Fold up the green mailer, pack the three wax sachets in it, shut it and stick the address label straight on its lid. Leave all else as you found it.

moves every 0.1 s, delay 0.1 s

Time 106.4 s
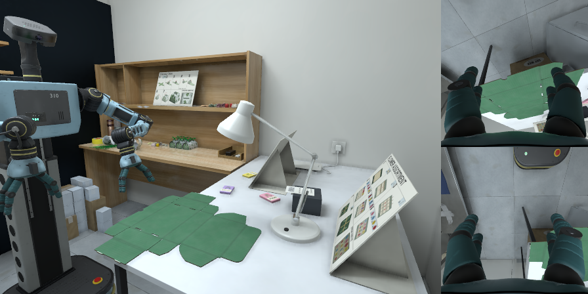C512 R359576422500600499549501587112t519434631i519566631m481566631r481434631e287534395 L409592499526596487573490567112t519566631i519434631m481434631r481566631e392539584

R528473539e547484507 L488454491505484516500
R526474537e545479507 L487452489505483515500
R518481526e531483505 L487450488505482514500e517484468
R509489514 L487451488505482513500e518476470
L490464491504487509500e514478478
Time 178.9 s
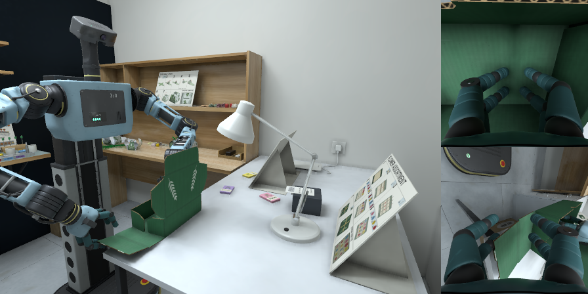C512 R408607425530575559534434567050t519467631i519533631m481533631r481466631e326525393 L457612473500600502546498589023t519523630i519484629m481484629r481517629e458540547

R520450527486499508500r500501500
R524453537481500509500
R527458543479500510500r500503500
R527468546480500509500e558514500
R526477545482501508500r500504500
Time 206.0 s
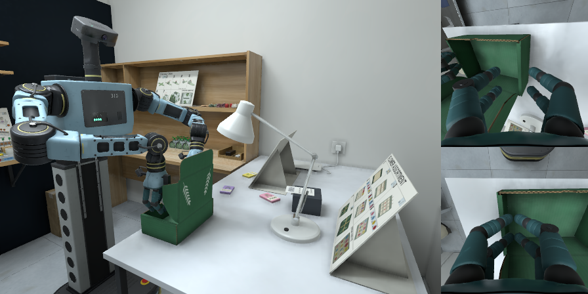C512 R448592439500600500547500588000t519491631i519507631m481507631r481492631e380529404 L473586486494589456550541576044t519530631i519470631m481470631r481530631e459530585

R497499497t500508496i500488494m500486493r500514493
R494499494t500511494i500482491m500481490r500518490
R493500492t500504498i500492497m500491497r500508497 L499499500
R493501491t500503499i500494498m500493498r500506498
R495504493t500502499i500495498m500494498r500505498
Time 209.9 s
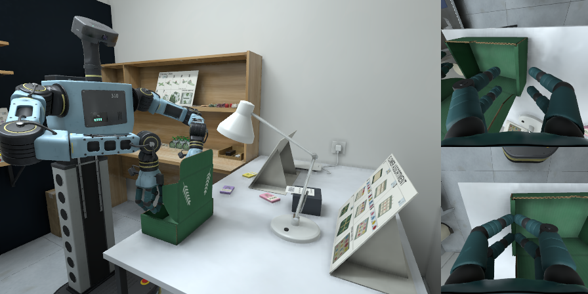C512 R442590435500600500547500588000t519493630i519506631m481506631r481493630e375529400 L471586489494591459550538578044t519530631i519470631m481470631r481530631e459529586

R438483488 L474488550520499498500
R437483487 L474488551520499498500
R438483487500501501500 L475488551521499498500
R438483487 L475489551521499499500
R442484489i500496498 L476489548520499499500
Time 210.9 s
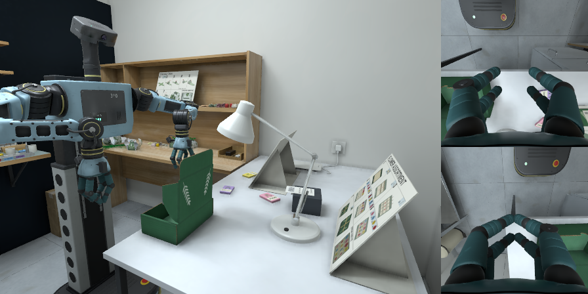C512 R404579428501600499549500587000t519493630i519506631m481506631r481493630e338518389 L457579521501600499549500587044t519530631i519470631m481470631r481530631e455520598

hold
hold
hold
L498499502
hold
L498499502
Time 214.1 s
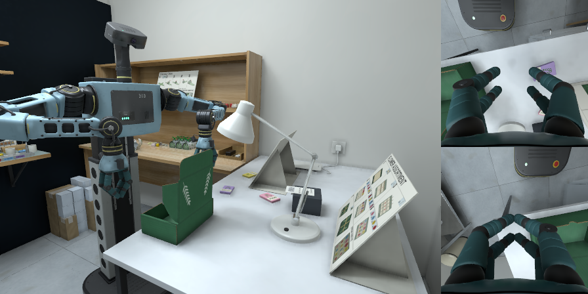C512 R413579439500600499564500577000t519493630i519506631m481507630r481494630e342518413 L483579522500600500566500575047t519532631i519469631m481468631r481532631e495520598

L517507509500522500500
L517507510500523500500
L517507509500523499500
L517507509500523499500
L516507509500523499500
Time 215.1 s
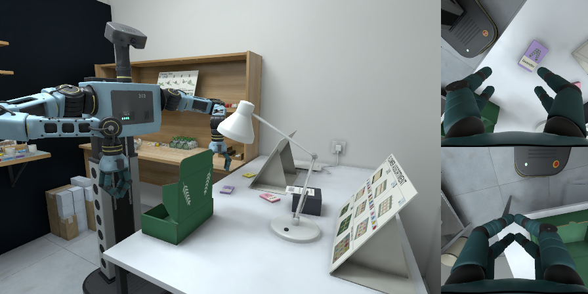C512 R413579439500600499564500577000t519493630i519506631m481507630r481494630e342518413 L497585529500600500598500519071t519544631i519456631m481456631r481544631e493516604

L516507509500523500500
L516508509500523500500
L515509509500523500500
L514510508500521499500
L513512508500517499500
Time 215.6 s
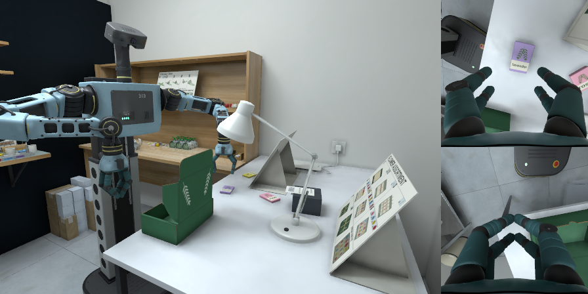C512 R413579439500600499564500577000t519493630i519506631m481507630r481494630e342518413 L505588532499600500599501485071t519544631i519456631m481456631r481544631e492516606

L510514506500511499500
L507517505
L504518503
L502518501
L500513501
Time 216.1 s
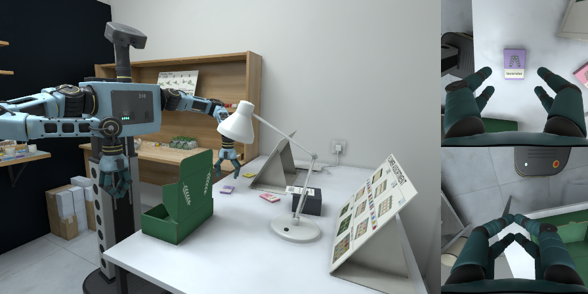C512 R413579439500600499564500577000t519493630i519506631m481507630r481494630e342518413 L509595535500600500595500469071t519544631i519456631m481456631r481544631e492517606

hold
Rr500502498
hold
hold
Rr500503499
Rm500497499
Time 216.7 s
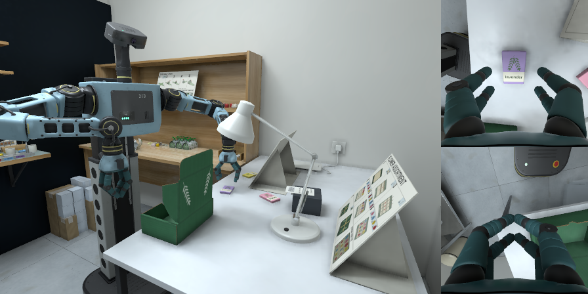C512 R413579439500600499564500577000t519493630i519506631m481506630r481493630e342518413 L509598535500600500595500469071t519544631i519456631m481456631r481544631e492518605

L500499499
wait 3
Rt500501499
hold
hold
L497516501
L495530502
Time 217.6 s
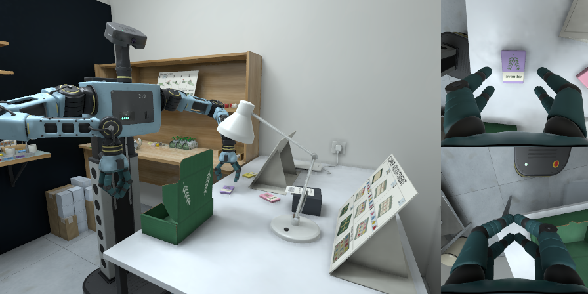C512 R413579439500600499564500577000t519493630i519506631m481507630r481493630e342518413 L510598534500600500595500469071t519544631i519456631m481456631r481544631e492518605

L495536502
L497532501
L498523501
L499516500
L499509501
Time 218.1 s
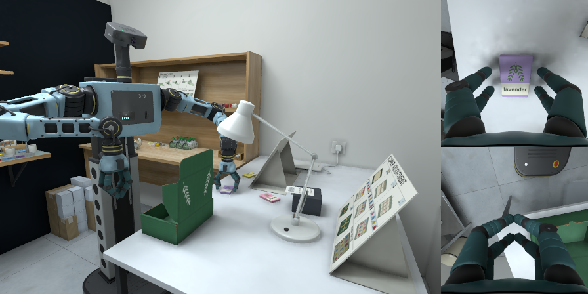C512 R414579439500600499564500577000t519493630i519506631m481507630r481493630e342518413 L508611535500600500595500469071t519544631i519456631m481456631r481544631e492523602

hold
hold
Rm500496498 Lt500495500i500505500m500506500r500495500
hold
Li500505500
Rm500496499 Lt500495500i500505500m500505500r500495500
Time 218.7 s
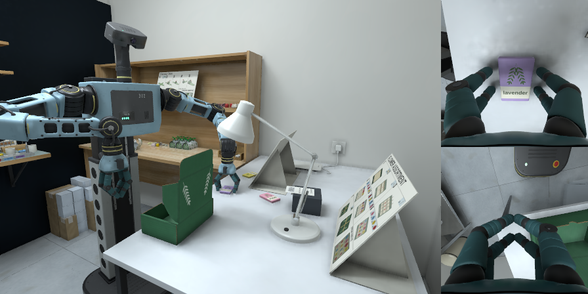C512 R413579439500600499564500577000t519493630i519506631m481506630r481493630e342518413 L508613535500600500595500469067t519541631i519458631m481459631r481542631e492524602

Rt500500501i500501501m500501501r500498501 Lt500495500i500505500m500505500r500495500
Lt500495500i500505500m500505500r500495500
Rt500501501r500499501 Lt500495500i500505500m500505500r500495500
Rt500502500i500499500 Lt500495500i500505500m500505500r500495500
Rm500499500r500502501 Lt500495500i500505500m500505500r500495500
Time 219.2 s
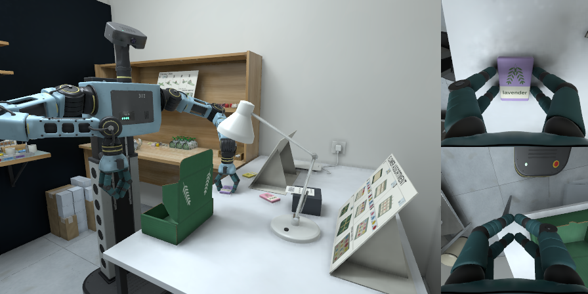C512 R413579439500600499564500577000t519492631i519507632m481507631r481492631e342518413 L508612535500600500595500469055t519535631i519464631m481465631r481536631e492524602

Rt500503498i500494497m500495498r500504498 Lt500498500i500505500m500500501r500495500
Rt500511493i500480488m500482489r500517490 Lt500498500i500503500m500503500r500497500
Rt500519487i500469478m500471479r500528480 Lt500493498i500511498m500511498r500489498
Rt500513492i500477485m500478486r500520487 Lt500488497i500518496m500519496r500482496
Rt500506497i500487493m500489494r500510494 Lt500486497i500521495m500522495r500479495
Rt500499500i500497498m500499499r500500499 Lt500488498
Rt500499501i500498499m500500499r500499500
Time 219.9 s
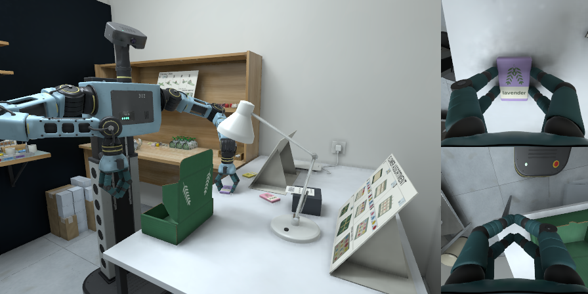C512 R413579439500600499564500577000t519494629i519505630m481505629r481493629e342518413 L508613535500600500595500469046t519530630i519468631m481469631r481531631e492524602

Rt500499500i500498499 L499500500500500500500r500482496
Ri500498499
Rm500499500
Rr500502499
Rt500501500m500498500
L499492500
Rt500502500i500497499 L499476500
L497463496500499500500
L492459490500497500500e503486502
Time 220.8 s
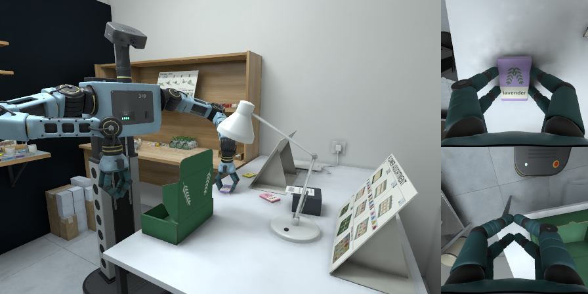C512 R414579439500600499564501577000t519492630i519506630m481506630r481492630e342518413 L508611535500600500595500469045t519530630i519469631m481469631r481531631e492523602

Rm500497499 L484465480500492500500
Rr500503499 L478475472500485500500
L474483465500480501500
L472489462500477501500
L470492461500476501500
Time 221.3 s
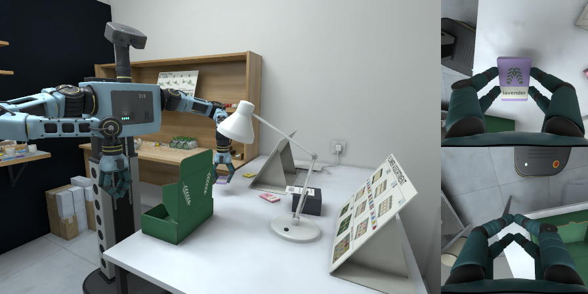C512 R413579439500600499564501577000t519492630i519506630m481506630r481492630e342519413 L502597526500600500599500484045t519530630i519469631m481469631r481531631e494521600

L470494462500476500500
Rt500502499 L470494462500476500500
L470494461500476500500
L470493461499476500500
Rm500497499 L470493461499475500500
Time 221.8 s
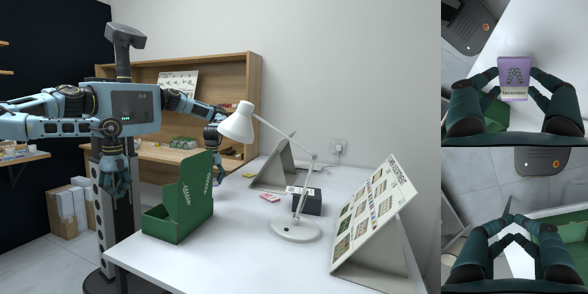C512 R413579439500600499564501577000t519493630i519506631m481506630r481492630e342518413 L489594510500600500598500519045t519530630i519469631m481469631r481531631e497529585

L470493461499475500500
L470494461500476500500
Ri500496499 L470494462500476500500
L470494462499476500500
L470493462499476500500
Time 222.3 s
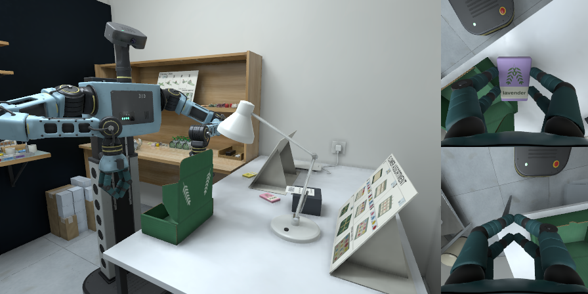C512 R413579439500600499564501577000t519493630i519506631m481505630r481492630e342518413 L477592493500600501585500552045t519530630i519469631m481469631r481531631e496536567

Ri500496498 L470494462499476500500e488508456
Rr500504499 L471494462499476500500e486506456
L472494461499476500500
L476495459499478500500
L482496457499482501500
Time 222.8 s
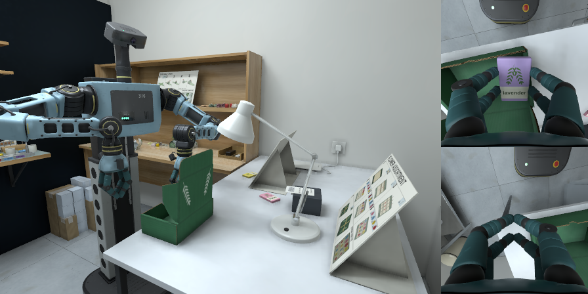C512 R413579439500600499564501577000t519493630i519506631m481506630r481492630e342518413 L464589477500600500562500579045t519530630i519469631m481469631r481531631e491540549

L492498456499488500500
L503501456
L509502464
L508501478499499500500
hold
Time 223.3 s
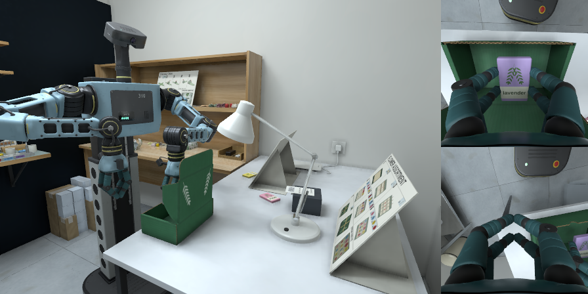C512 R413579439500600499564500577000t519493630i519506631m481506630r481493630e342518413 L461589459500600501547499588045t519530630i519469631m481469631r481531631e482538532

hold
hold
hold
L500500501
hold
L500507502
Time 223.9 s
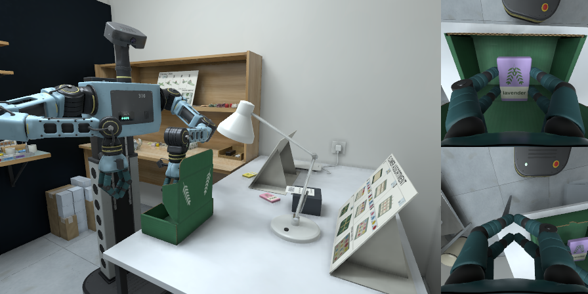C512 R413579439500600499564500577000t519493630i519506631m481506630r481493630e342518413 L462589456500600500547500588045t519530630i519469631m481469631r481531631e481538530

Ri500497499 L500521502
L500533502
L501540502
L501540502
L500537502499501499500
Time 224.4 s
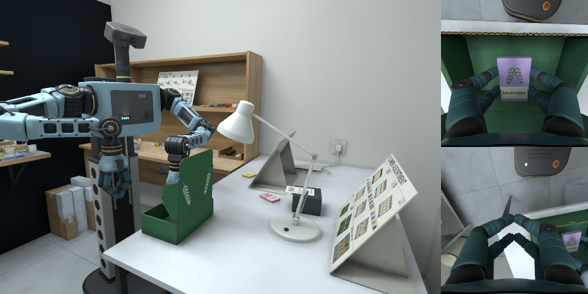C512 R413579439500600499564500577000t519493630i519506631m481506630r481493630e342518413 L462599456500600500547500588045t519530630i519469631m481469631r481531631e479541531

L500530502
L500522502
L500514502t500495499i500509498m500510498r500491498
Lt500501500i500501500m500501500r500501500
Lt500502500i500498500m500498500r500502500
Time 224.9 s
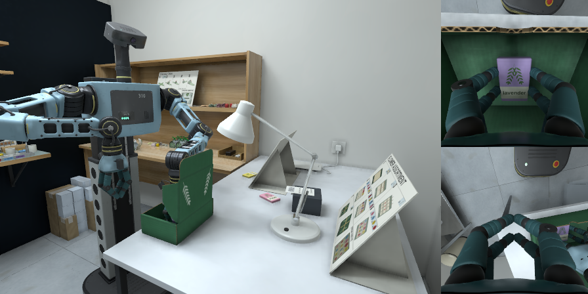C512 R413579439500600499564500577000t519493630i519506631m481506630r481493630e342518413 L462611456500600500548500588046t519531630i519469631m481469631r481531631e476545531

Lt500504500i500496500m500496500r500504500
Lt500507500i500493500m500493500r500506500
Lt500507500i500492500m500492500r500507500
Lt500504500i500496500m500495500r500504500
L500500501m500498500
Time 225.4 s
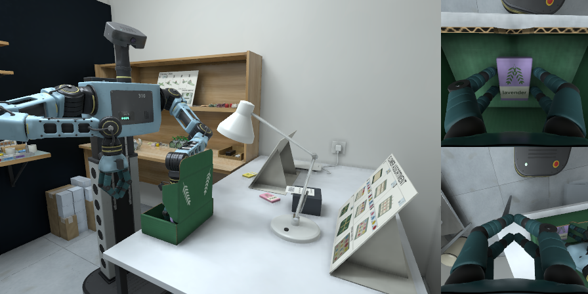C512 R413579439500600499564500577000t519493630i519506631m481506630r481493630e342518413 L462612456500600500548500588060t519538631i519462631m481462631r481538631e476545531

Ri500496498
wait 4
L500499502
hold
hold
hold
L498477502t500505500i500496500m500496500r500505500
L497455505e514486502
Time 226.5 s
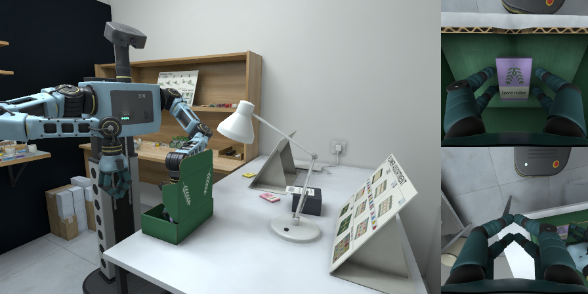C512 R413579439500600499564500577000t519493630i519506631m481506630r481493630e342518413 L462612457500600500548500588063t519540631i519460631m481460631r481539631e476545531

L498441513m500496500e521483508
L500441523
Ri500497499 L505455539
L510469553
L515483563
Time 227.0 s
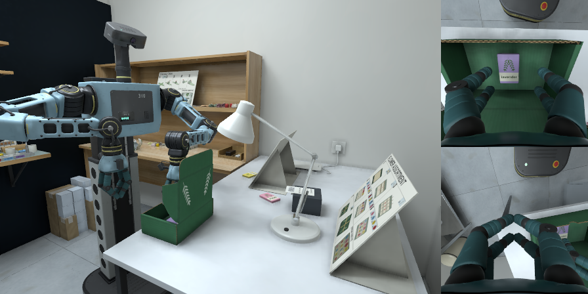C512 R413579439500600499564500577000t519493630i519506631m481506630r481493630e342518413 L462592463501600499547501588071t519544631i519457631m481456631r481544631e485540537

L519490566
L525495565502501501500
L532497562502504500500
L539499557502507500500
Rm500496499 L545500552501510500500
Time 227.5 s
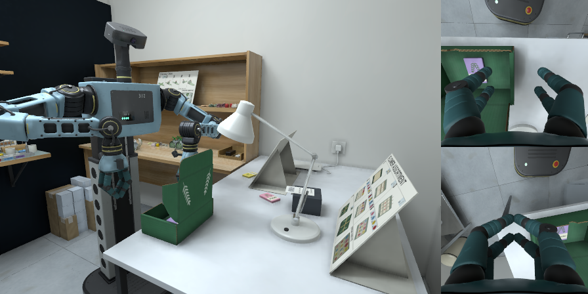C512 R413579439500600499564500577000t519493630i519506631m481506630r481493630e342518413 L471587488500600499549501587071t519544631i519457631m481456631r481544631e494539562

L548502550501511500500
L551502548501512500500
L553502544501512500500
L555502539501512500500
L559502529501512499500
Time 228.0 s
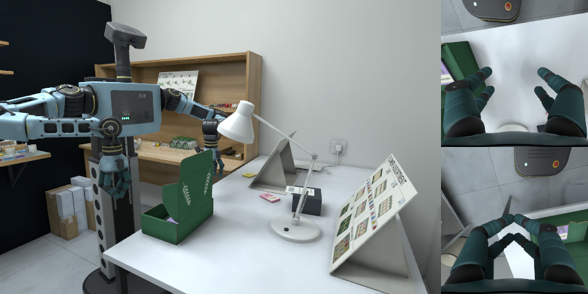C512 R413579439500600499564500577000t519493630i519506631m481505631r481492630e342518413 L492588509500600499562501578071t519544631i519457631m481456631r481544631e496530585

L563502518500512499500
L566502507500513499500
L568502500500512499500
L568502496500512499500e509499473
L567503494500512499500e510499466
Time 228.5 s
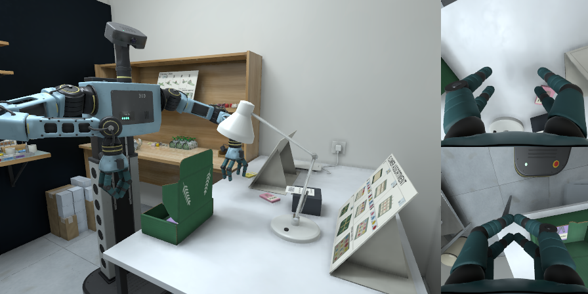C512 R413579439500600499564500577000t519493630i519506631m481505631r481492630e342518413 L519589515499600500575501566071t519544631i519457631m481456631r481544631e497527588

L566506494500511498500
L566510494500510498500
L563519495
L557526496
L538521498
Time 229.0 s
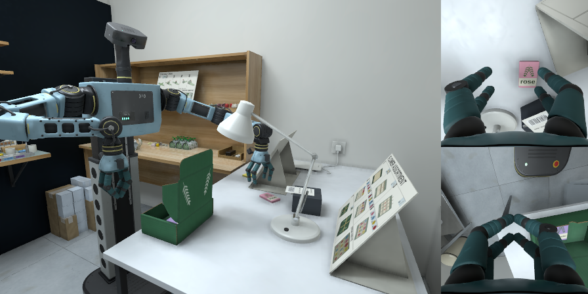C512 R413579439500600499564501577000t519493630i519506631m481505631r481492630e342519413 L548593512498600500584502554072t519544631i519457631m481456631r481544631e500527571

Rr500503499
L505503500
hold
hold
Ri500496499
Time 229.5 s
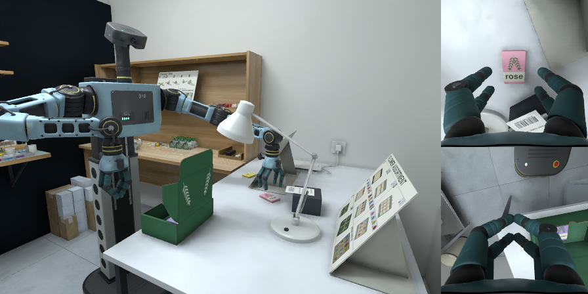C512 R413579439500600499564500577000t519493630i519506631m481505631r481492630e342518413 L558598512500600500585500553072t519544631i519457631m481456631r481544631e499528559

L498508499
Ri500496498m500497498 L497522499500499500500
L496531500
L497532500
Rm500497499 L498527500500499499500
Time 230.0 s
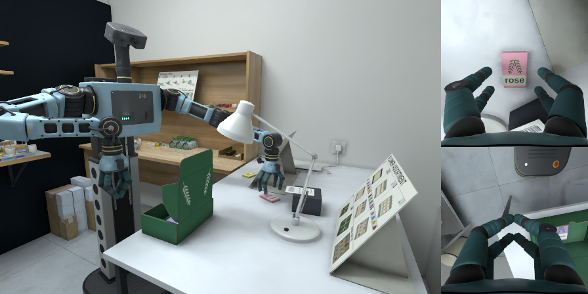C512 R413579439500600499564500577000t519493630i519505631m481505630r481492630e342519413 L557604511500600500584500554072t519544631i519457631m481456631r481544631e498530556

L498520500
L498512501
hold
L499502501
hold
